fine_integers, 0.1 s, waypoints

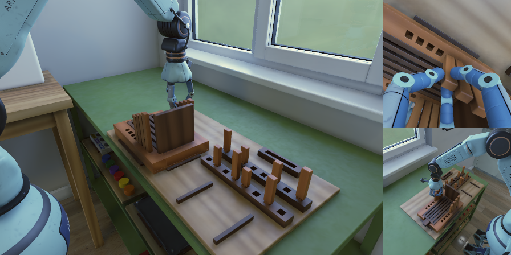R 479 145 136, 0 2 -100, 2 -100 -2, 12, tips 0 -13 146, 13 7 146, -13 7 146. Base. Camera 72 -510 466, 51 72 -47, 81 -58 -2
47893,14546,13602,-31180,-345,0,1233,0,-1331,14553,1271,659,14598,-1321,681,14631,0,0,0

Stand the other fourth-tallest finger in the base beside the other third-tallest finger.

47911,14543,13551,-31196,-350,74,14,0,-1228,14528,769,401,14316,-718,411,14340,-66,-27,-1
